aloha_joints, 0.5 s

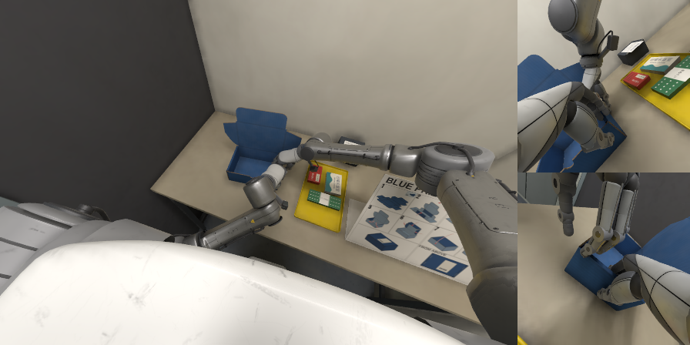R joints 67 29 -92 85 93 -31 -36, 595 36 812, 6 0 -100, -9 100 0, 5, tips 19 55 133, 26 76 136, 7 76 134, -10 76 130. L joints 3 12 -48 119 -23 -73 39, 492 48 872, 24 1 -97, -95 21 -23, 34, tips 14 -25 134, 25 -76 135, 7 -75 136, -11 -77 131. Torso joints 813. Base. Head 16 57. Camera 121 20 1499, 53 16 -84, 28 -96 0
[0.051, 0.212, -0.843, 2.070, -0.408, -1.280, 0.678, 0.33, 0.014, -0.025, 0.134, 0.025, -0.076, 0.135, 0.007, -0.075, 0.136, -0.011, -0.077, 0.131, 1.176, 0.498, -1.608, 1.481, 1.621, -0.539, -0.635, 0.05, 0.019, 0.055, 0.133, 0.026, 0.076, 0.136, 0.007, 0.076, 0.134, -0.010, 0.076, 0.130, 0.813, 0.000, 0.000, 0.000, 0.287, 0.987]

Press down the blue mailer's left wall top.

[0.076, 0.265, -0.817, 2.205, -0.299, -1.389, 0.600, 0.34, 0.014, -0.026, 0.134, 0.025, -0.077, 0.136, 0.007, -0.077, 0.137, -0.011, -0.076, 0.131, 1.179, 0.502, -1.611, 1.491, 1.614, -0.535, -0.625, 0.00, 0.012, 0.069, 0.127, 0.025, 0.069, 0.134, 0.006, 0.070, 0.132, -0.010, 0.073, 0.130, 0.812, 0.000, 0.000, 0.000, 0.288, 0.986]
